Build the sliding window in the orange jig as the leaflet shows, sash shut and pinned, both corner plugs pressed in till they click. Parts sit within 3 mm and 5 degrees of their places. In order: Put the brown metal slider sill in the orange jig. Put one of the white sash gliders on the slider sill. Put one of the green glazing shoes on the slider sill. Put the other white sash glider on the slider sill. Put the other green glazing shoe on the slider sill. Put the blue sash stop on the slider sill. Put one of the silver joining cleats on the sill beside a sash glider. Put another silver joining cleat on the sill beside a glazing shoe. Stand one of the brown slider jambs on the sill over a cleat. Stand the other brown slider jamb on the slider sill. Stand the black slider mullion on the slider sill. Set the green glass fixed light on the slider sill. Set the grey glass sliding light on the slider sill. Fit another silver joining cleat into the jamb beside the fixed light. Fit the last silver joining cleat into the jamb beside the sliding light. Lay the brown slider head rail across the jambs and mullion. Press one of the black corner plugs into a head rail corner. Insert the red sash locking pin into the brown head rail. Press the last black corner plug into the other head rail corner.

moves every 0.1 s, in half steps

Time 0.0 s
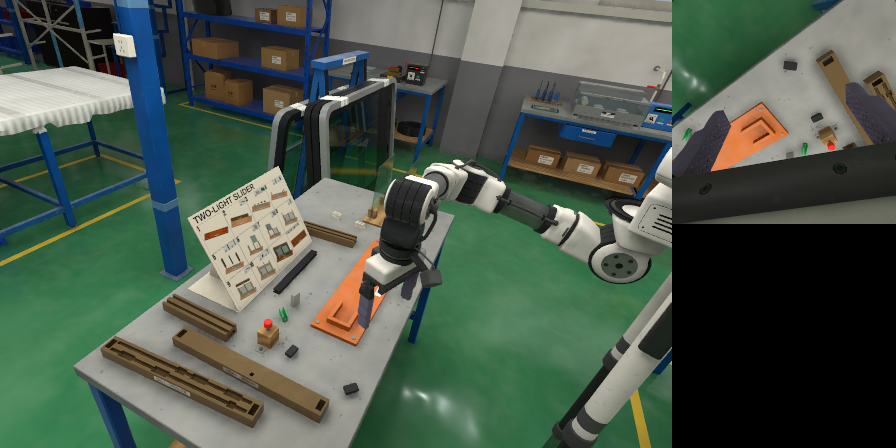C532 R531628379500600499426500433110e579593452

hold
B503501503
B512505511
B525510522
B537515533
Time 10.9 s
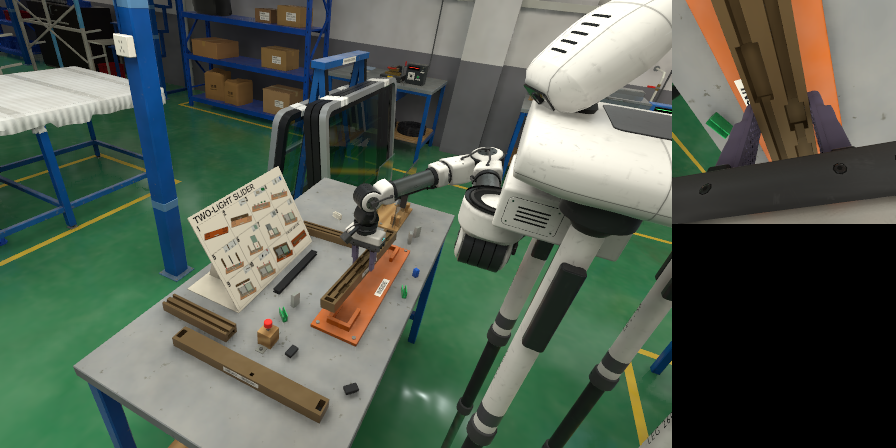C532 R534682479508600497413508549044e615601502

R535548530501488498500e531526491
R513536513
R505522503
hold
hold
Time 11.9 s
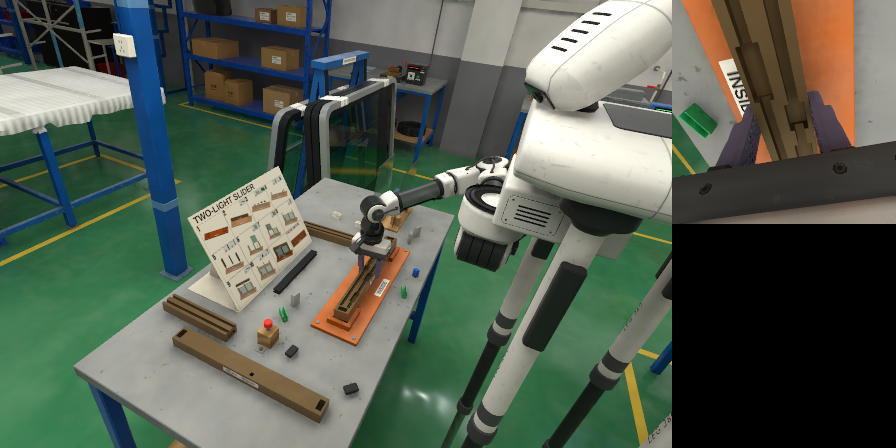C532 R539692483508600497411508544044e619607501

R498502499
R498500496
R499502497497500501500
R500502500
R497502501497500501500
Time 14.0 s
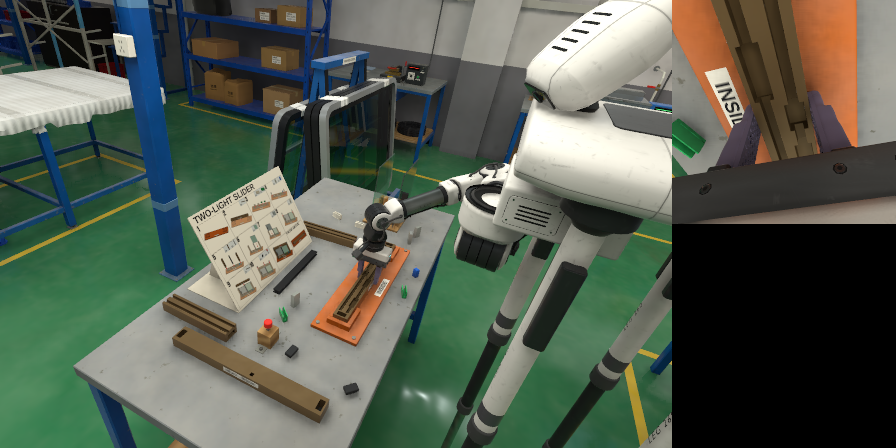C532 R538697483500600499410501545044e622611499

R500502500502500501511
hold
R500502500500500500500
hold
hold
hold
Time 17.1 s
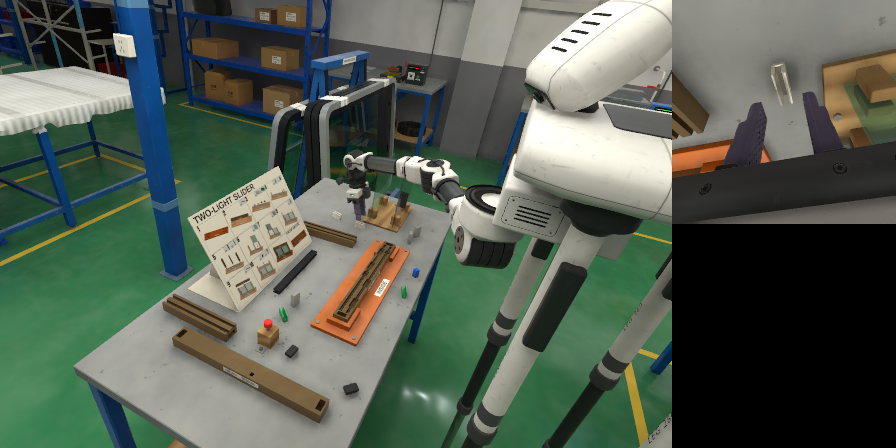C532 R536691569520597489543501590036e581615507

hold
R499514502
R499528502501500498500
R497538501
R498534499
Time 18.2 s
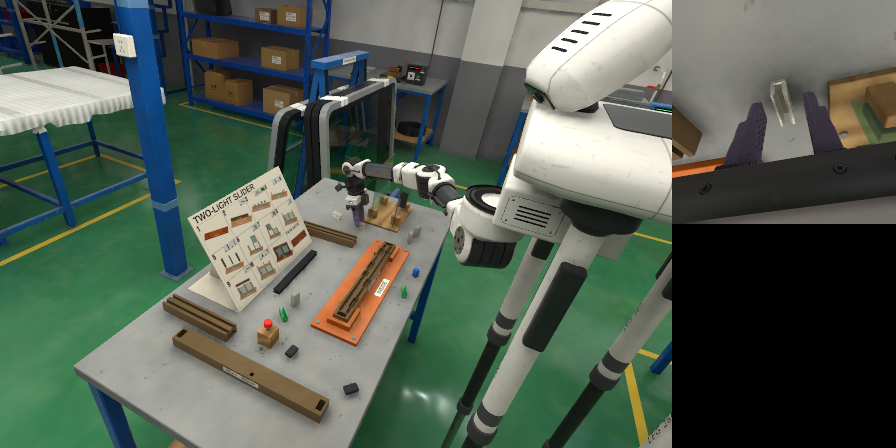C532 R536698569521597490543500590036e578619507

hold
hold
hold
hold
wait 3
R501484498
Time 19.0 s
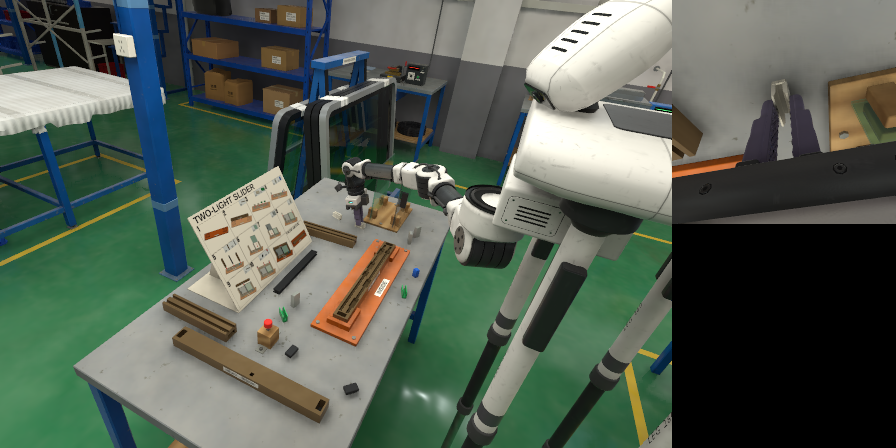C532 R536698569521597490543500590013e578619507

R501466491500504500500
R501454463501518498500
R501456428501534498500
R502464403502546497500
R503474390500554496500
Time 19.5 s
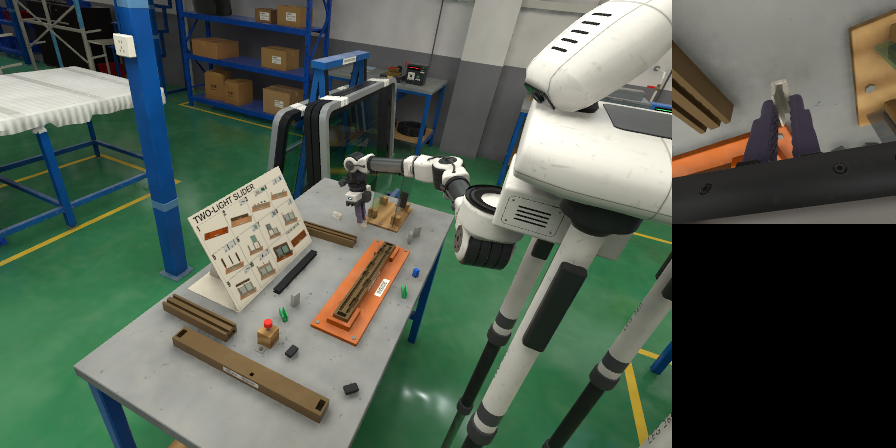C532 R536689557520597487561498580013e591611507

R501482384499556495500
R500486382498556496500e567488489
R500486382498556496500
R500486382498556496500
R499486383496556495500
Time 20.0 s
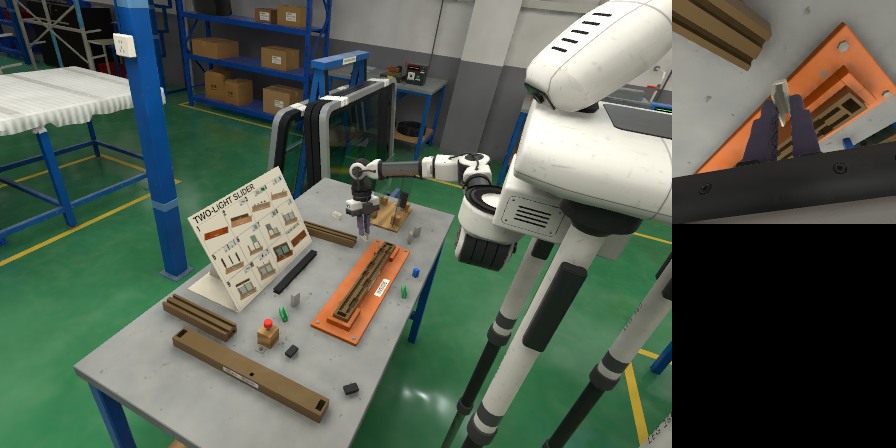C532 R536684527516596478591495542013e608606504

R498486382496556495500
R498486382496556495500
R499486383495556497500
R498486385495556497500
R497488384495556497500
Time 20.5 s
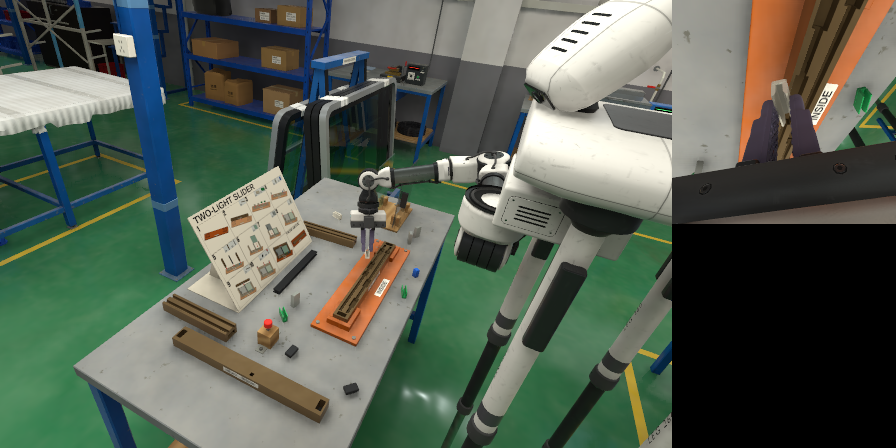C532 R537681497506595470600492495013e619602500

R497492384494556499500
R497500391494552499500e533498484
R498514417496540500500e522508490
R498528445497526501500e509516496
R497528473497514501500
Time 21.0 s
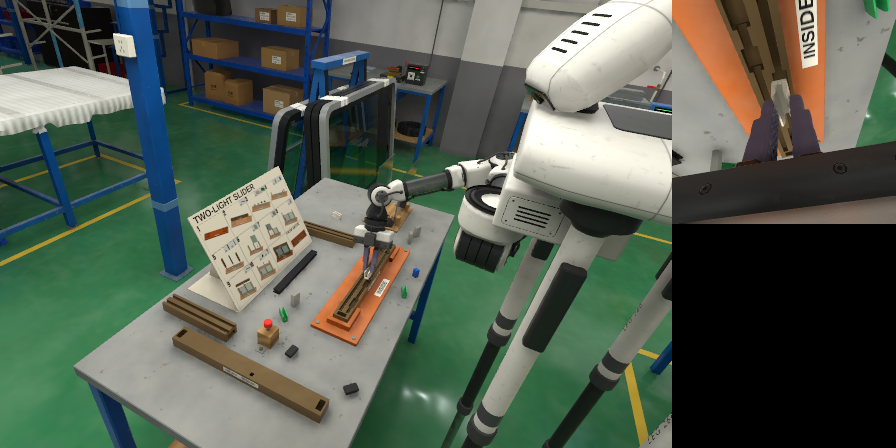C532 R536683474495594466590489458013e625602497

R499520490
hold
hold
hold
R500504500502500501500
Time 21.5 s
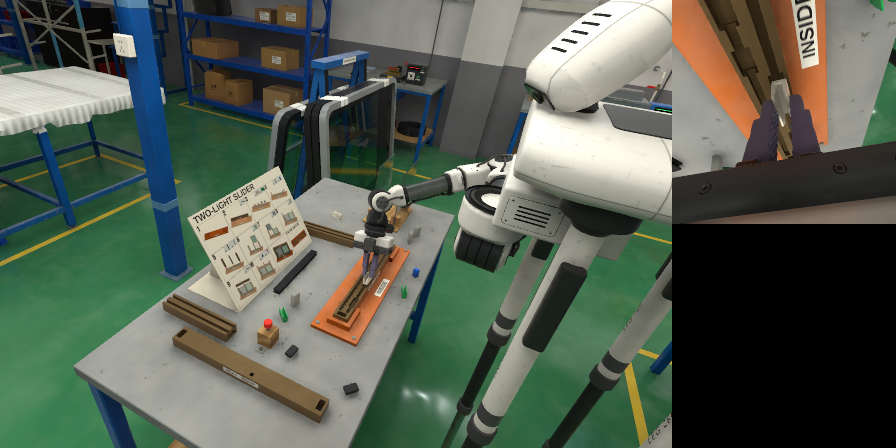C532 R536685473495594465589489456013e625603498

R500508500502502501500
R500510500
R499510502
R498506503
R497504505
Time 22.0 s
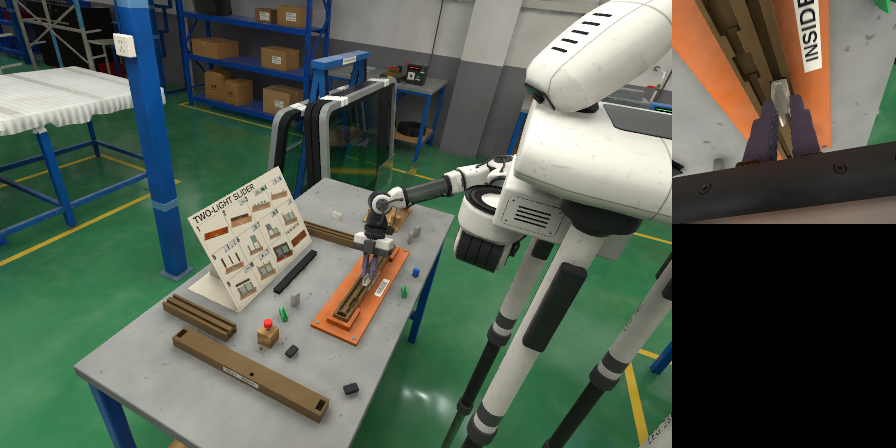C532 R536687473494594466589490455013e625604498

hold
R499504502502500501500
R500508500509500505500
R501510498514500508500
R501512498517500507500
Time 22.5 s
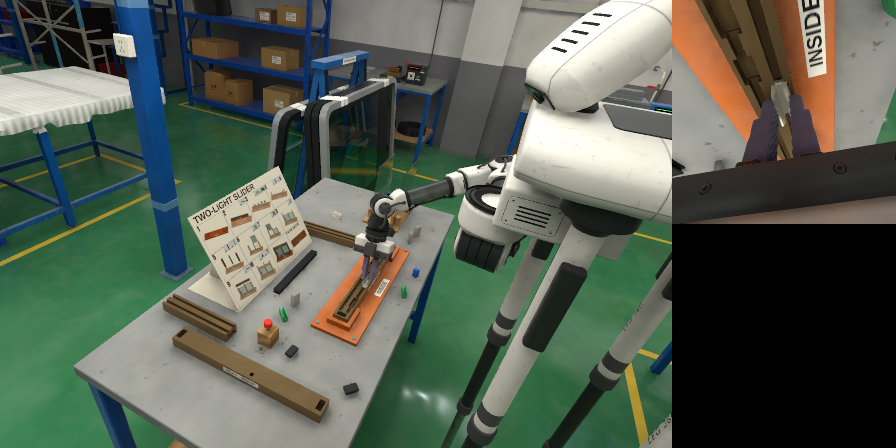C532 R536689473491595471589494455013e626604497

R499512497517500507500
R499510497511500504500
hold
hold
R500502500500500500512
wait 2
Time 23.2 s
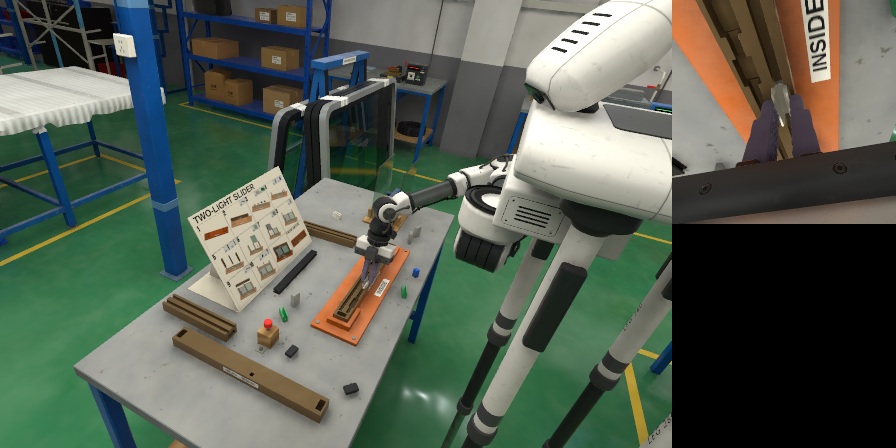C532 R536691473488597478589501455013e627602497

hold
hold
hold
R501496498
R499482497
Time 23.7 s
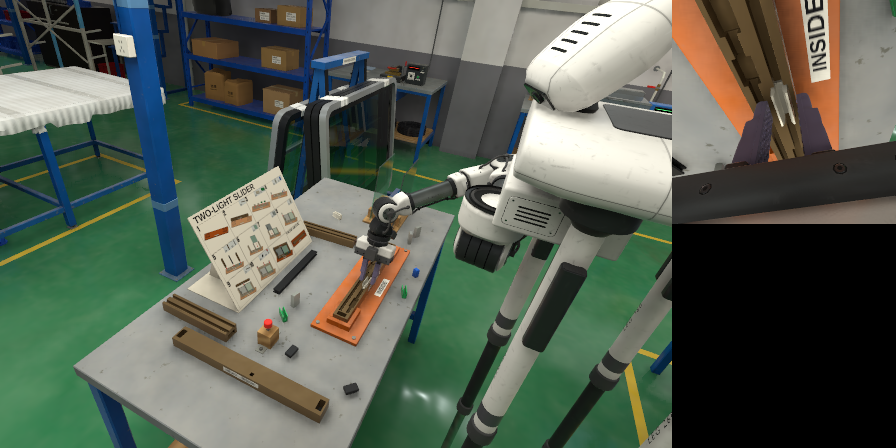C532 R536691473488597478589501455025e627603497

R493468496500496500511
R467462485504486498500
R438466468507474497500
R415478454509466496500
R406490451509462496500
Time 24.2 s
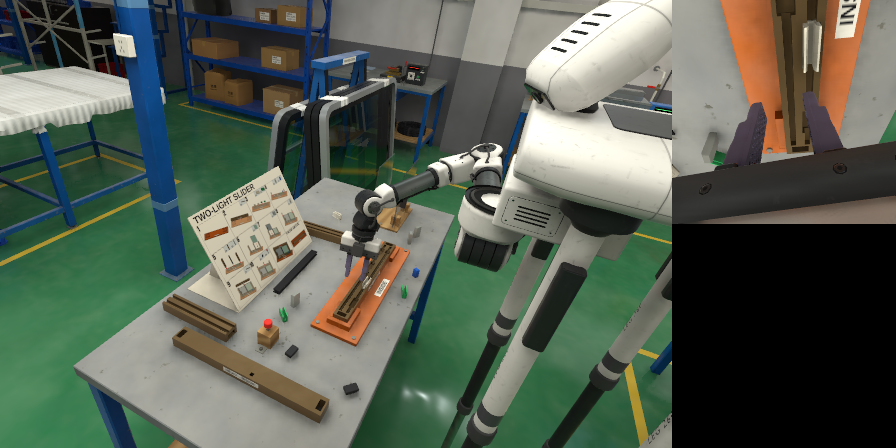C532 R523683466494598482596500473036e612598502

R402496449511460497500
R402500449511460497500
R402500449512460500500
R401502451512460500500
R400502450511460502500
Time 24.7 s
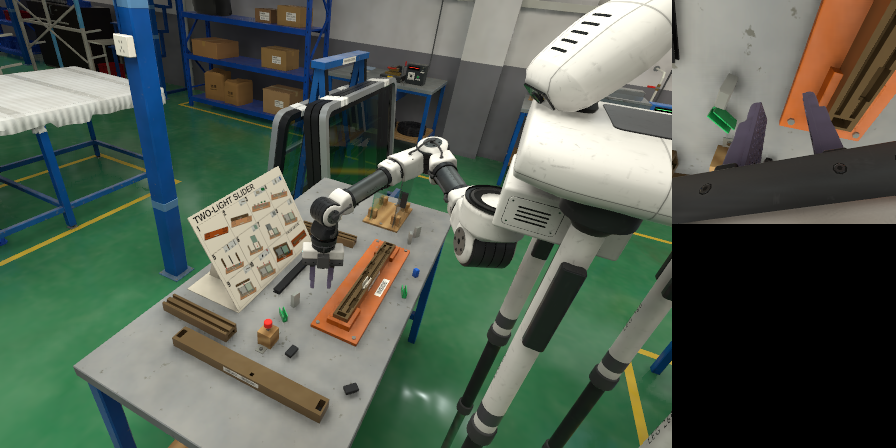C532 R498683453501600491600500508036e574598506

R400502450512460503500e370512472
R404508450512460503500
R411518454510464503500
R433532467507474504500
R462540482505484503500
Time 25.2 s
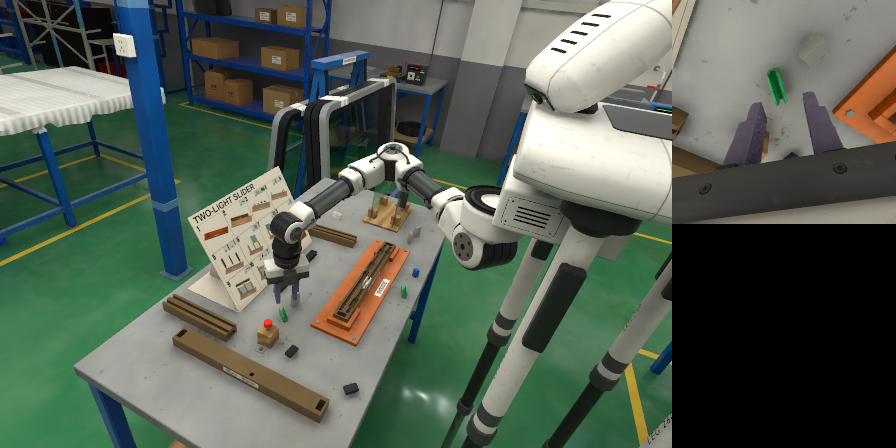C532 R477687442501600499593500537036e545602497

R485534494
R497520498
R500508500
hold
hold
R502514501
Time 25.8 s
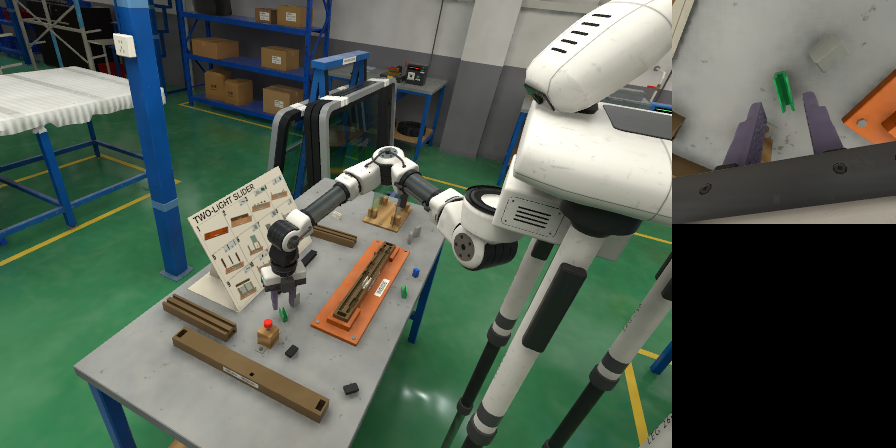C532 R476691441500600500592500539036e542605496

R502530501
R500538500
R500536500
R500522500
hold
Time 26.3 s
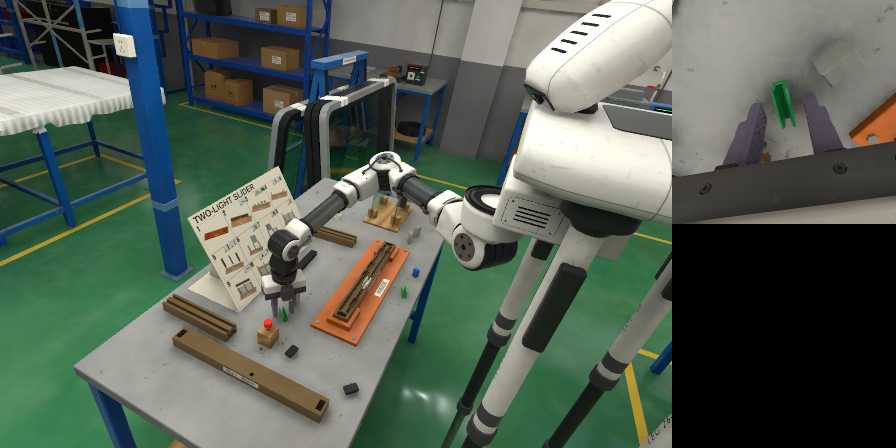C532 R476699442500600500592500539036e541609496

hold
R500500500500500500464
hold
hold
hold
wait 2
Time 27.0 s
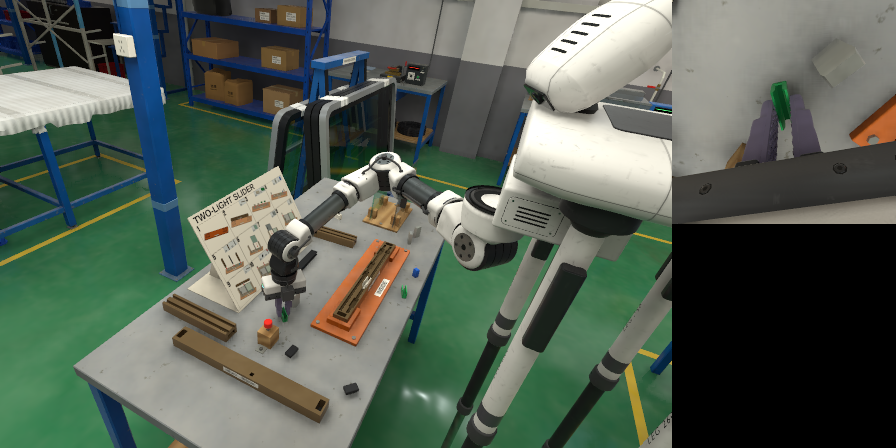C532 R476699442500600500592500539013e541609496

hold
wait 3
R500482500
R500462500
R499432502500504500500
R504416505501510498500
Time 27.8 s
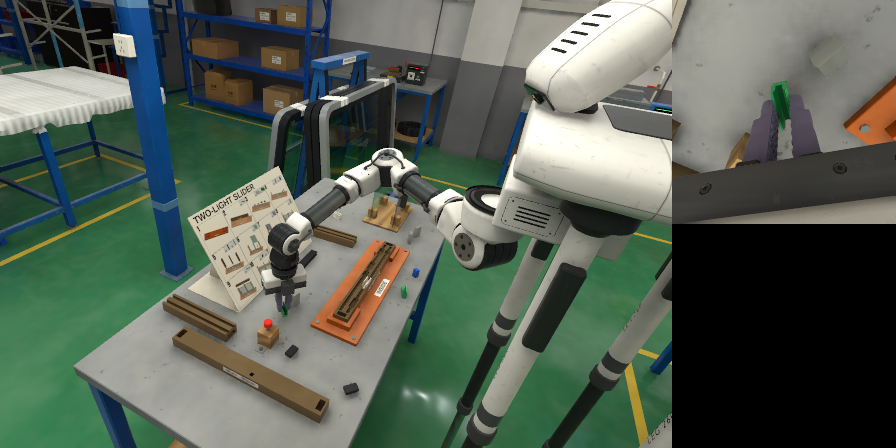C532 R476694442500600500592500538013e542605496

R528424528504520498500
R554446553504526498500
R571470572502528497500
R577484578502526497500
R581496578502524497500
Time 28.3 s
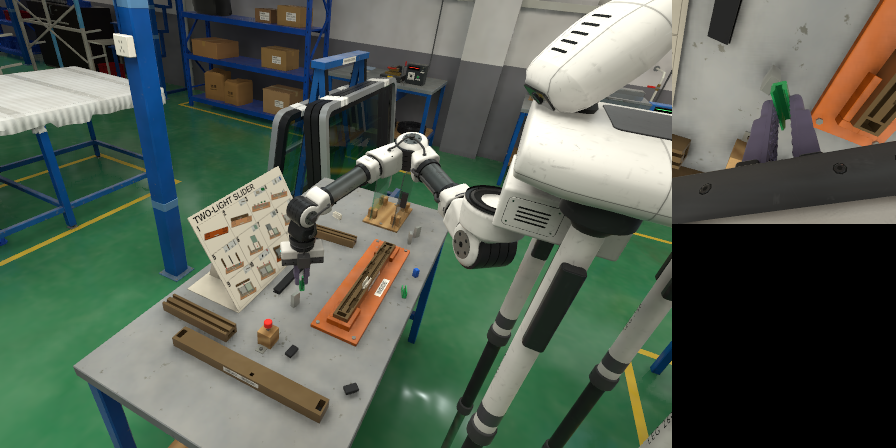C532 R489679455502600502598498518013e559594502

R581498578504524498500
R580500580504524498500
R580500580502524497500e600490508
R581500578502524497500e603492503
R581500578503524495500
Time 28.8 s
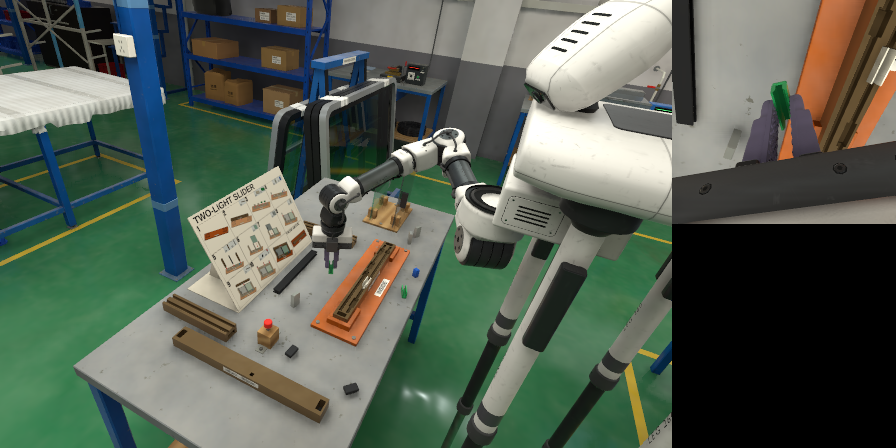C532 R510679475505600504600495496013e586590505

R581500578503522495500
R580500580503522495500
R580500580502524497500
R581500578502524497500
R581500578502524497500
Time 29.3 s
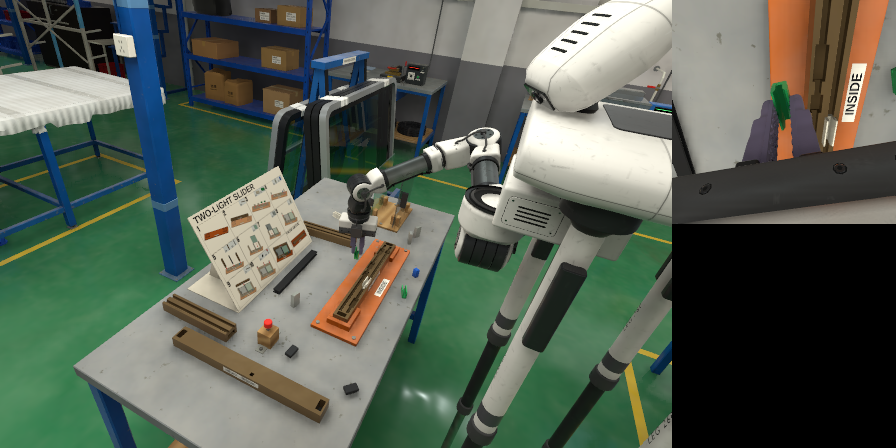C532 R530679495509600504597492476013e609587501

R581502578502524497500
R580508577500524496500
R575516570500522496500
R556526554502516497500
R535534535502510497500e517522499
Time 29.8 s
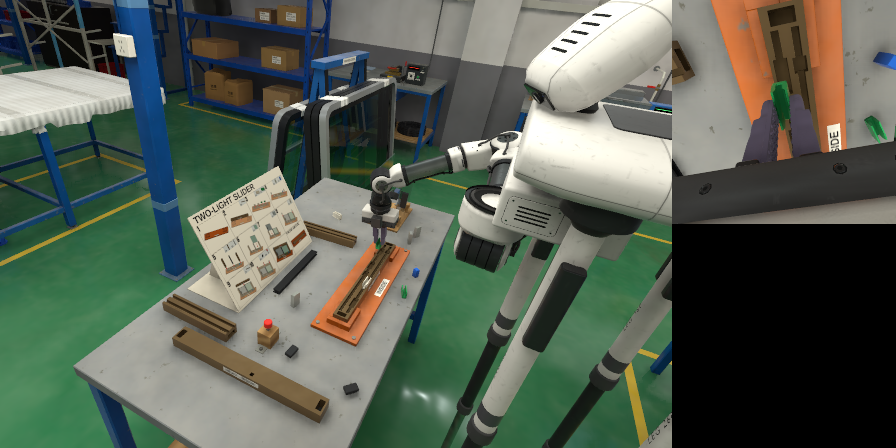C532 R549682513512599503590490458013e623587496

R516530516
R504520505
R500508500
hold
hold
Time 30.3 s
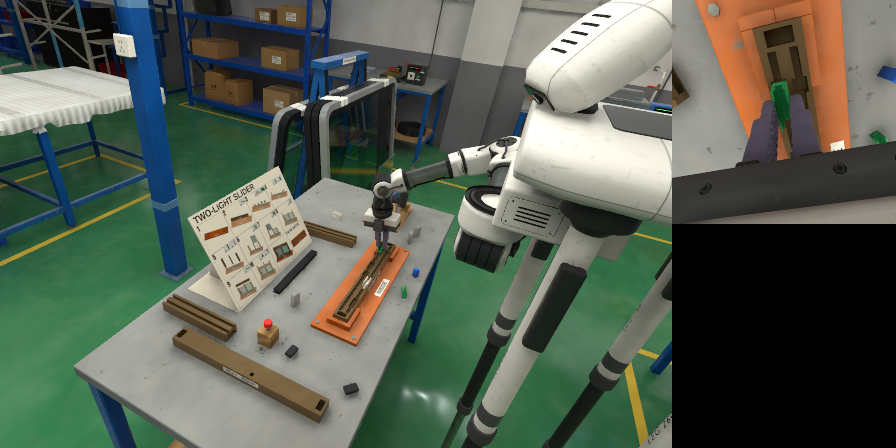C532 R551686515513599503589489456013e623590496

hold
R498504499
R498508499502500501500
R498510499
R500510500
R497506498
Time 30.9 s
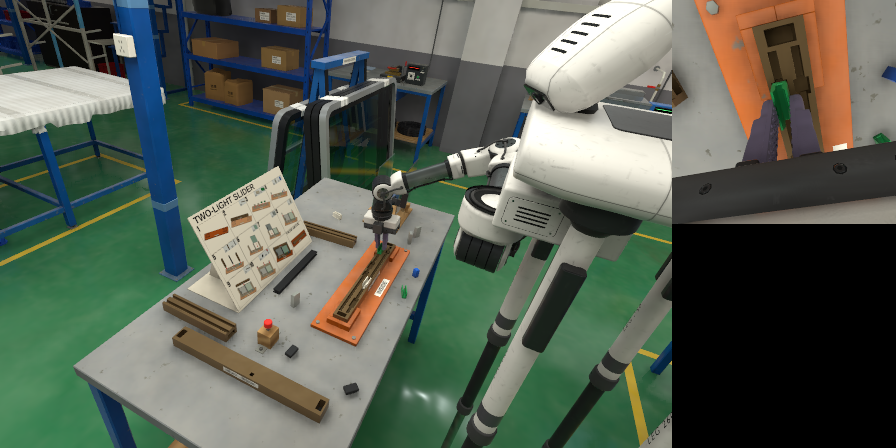C532 R551688515513599504589490456013e623591497

R495504497
R495502497
R498504499499500502500
R500508500498500508500
R500512500495500516500
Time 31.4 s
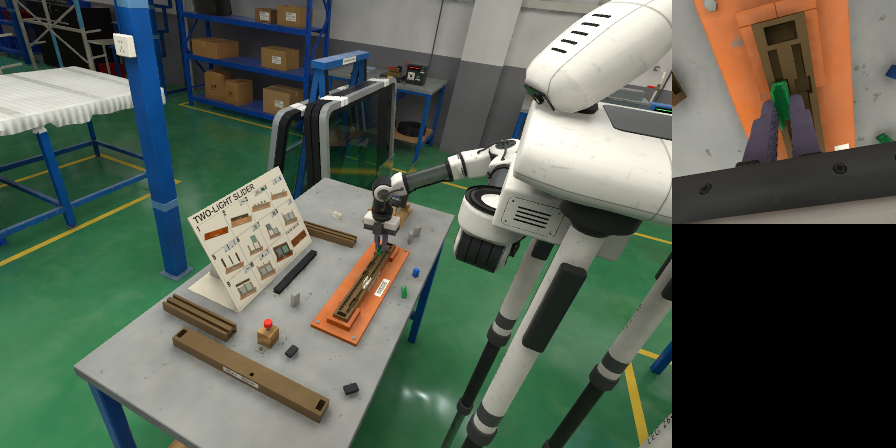C532 R551689515510599503589492456013e623592497

R502514501495500520500
R502514501496500519500
R502510501498500511500
hold
hold
R500502500500500500512
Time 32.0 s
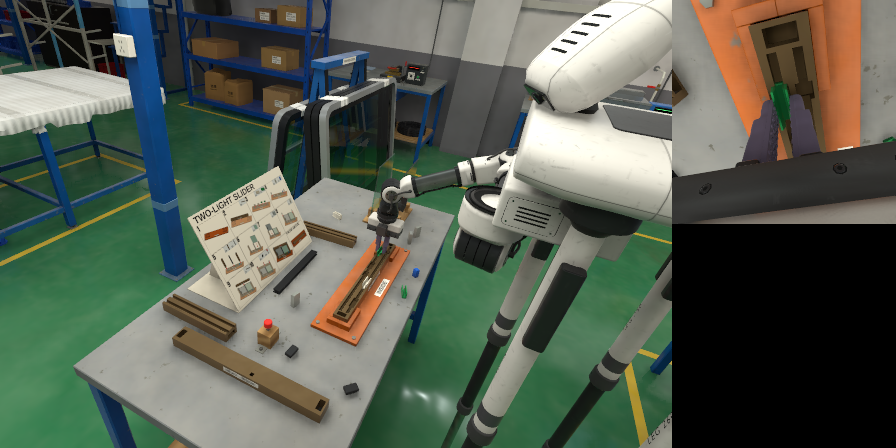C532 R551691515500600500590500456013e630596494

hold
hold
hold
R500496500
R499480502
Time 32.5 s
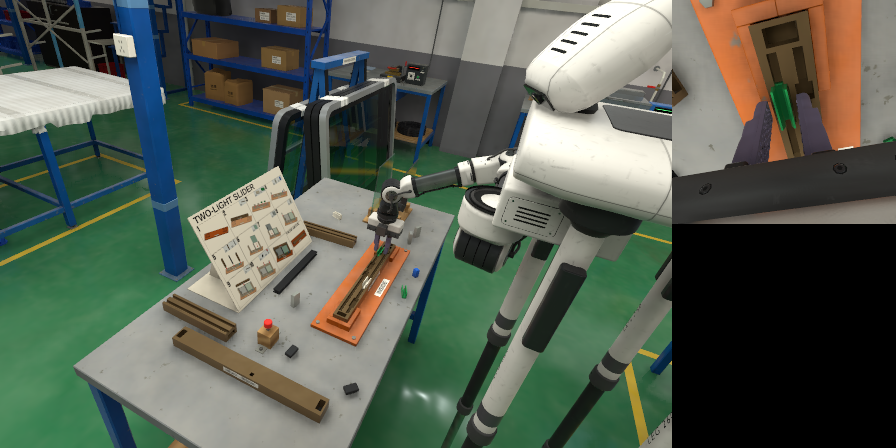C532 R551691515500600500590500456025e631596494

R496464511500496500511
R480458542504480498500
R463464574507462497500
R447478597509450496500
R444490606511446497500
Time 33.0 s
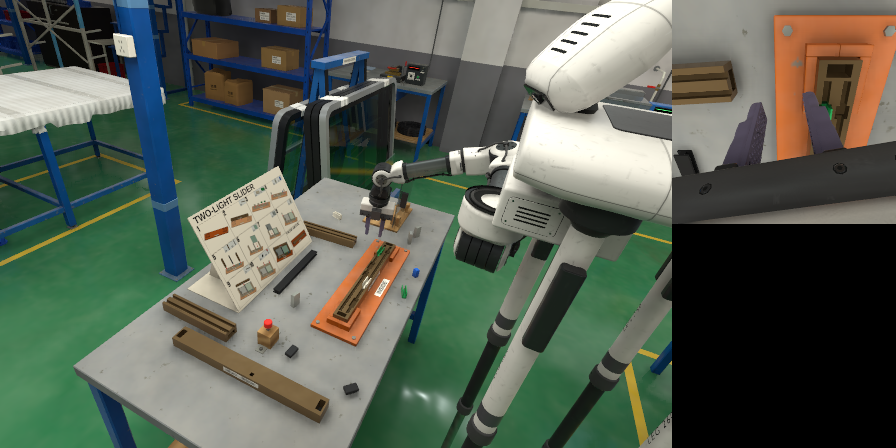C532 R543683531501600505598500482036e623593497

R442496610512444500500
R442498610512444500500
R442500610513444501500
R440500609512444503500
R440500609511444504500
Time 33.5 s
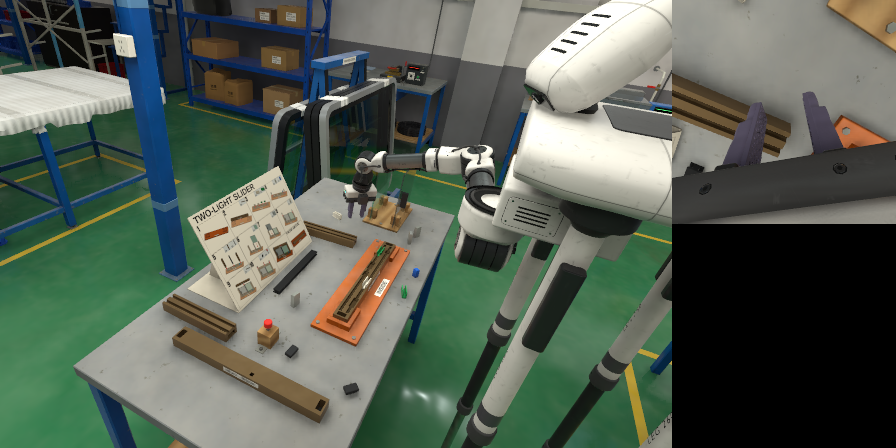C532 R527682559495599514595501531036e607600504

R440500609511442504500
R440506609512444507500
R442514603510446506500
R457530577509460505500
R471542548507474504500
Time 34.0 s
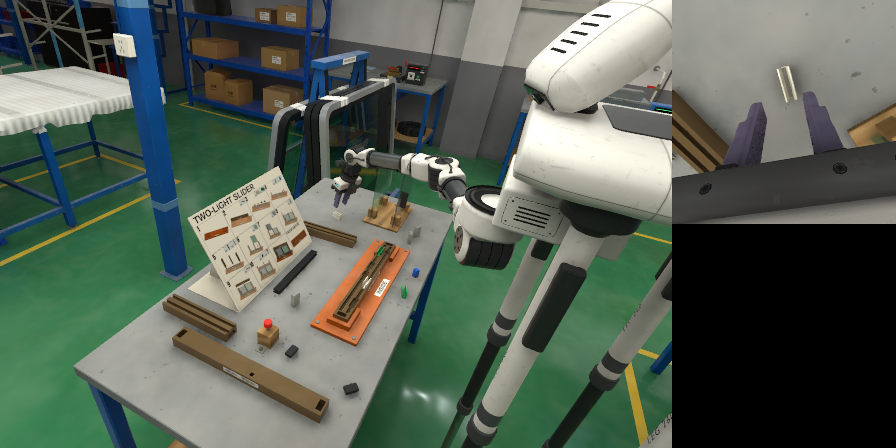C532 R514686582483597516573501568036e586613507

R488538523505488503500
R497524510
hold
R500504500
hold
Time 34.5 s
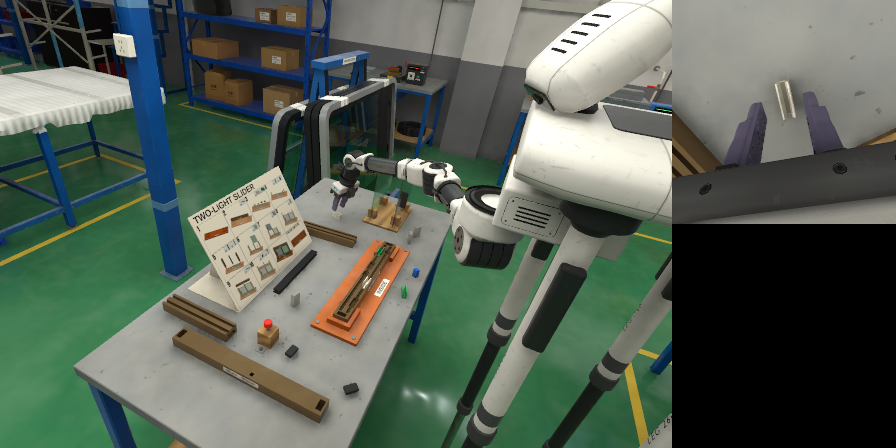C532 R513690584482597517571501570036e582617507

hold
R500516500
R500530500
R500538500
R500532500
R501522498
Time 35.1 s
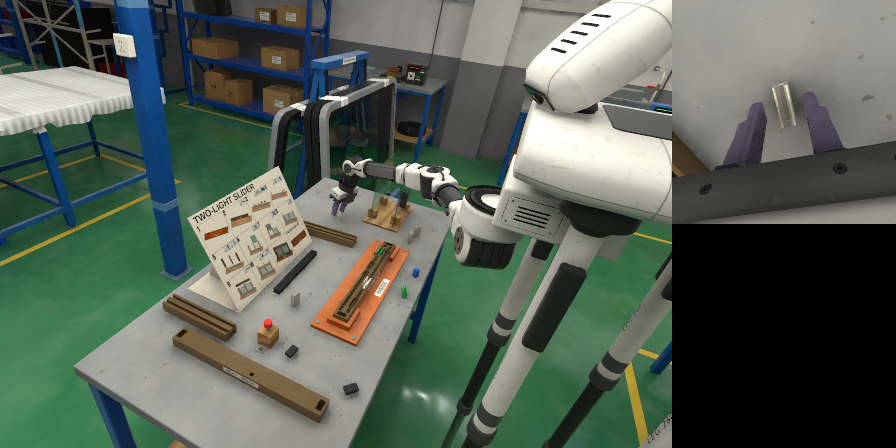C532 R513697584482597517571501570036e581620507

hold
hold
R502500501500500500464
hold
hold
hold
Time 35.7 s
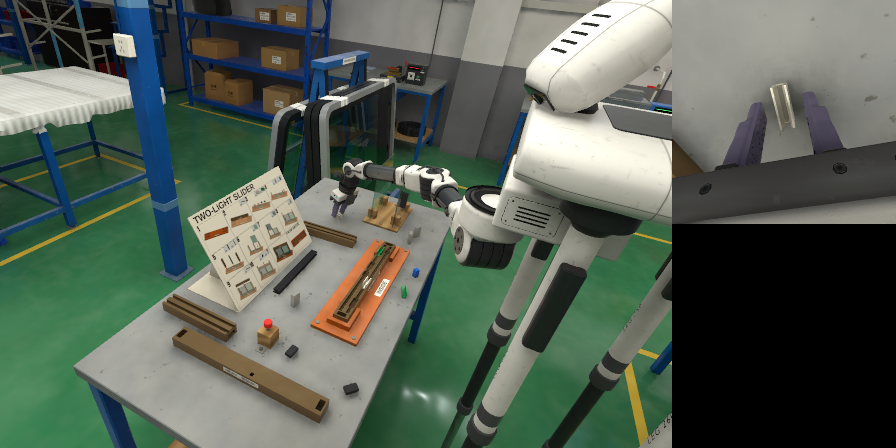C532 R513698584482597517571501570036e581621507

hold
hold
hold
hold
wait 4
R498482499
